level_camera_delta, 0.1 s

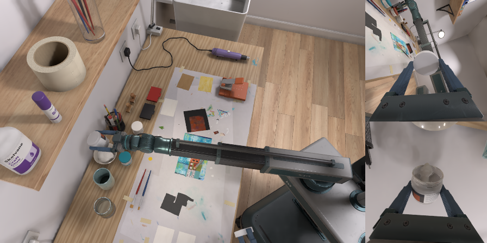R -371 1076 495, -98 16 14, -14 -1 -99, 66. L 230 1036 111, -26 0 97, 25 -97 7, 65. Camera 1252, 1 88 48, 100 -1 0

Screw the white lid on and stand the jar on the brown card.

R515532496498500485490 L500500500500500500490
